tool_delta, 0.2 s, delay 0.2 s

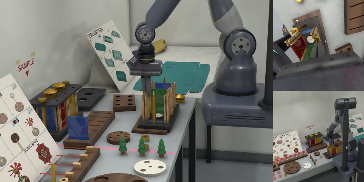R 21 505 1577, 0 100 0, -97 0 23, 2. Base. Camera 620, -1 30 95, 100 3 0

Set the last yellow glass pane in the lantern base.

R500499500500500500515 B500500500
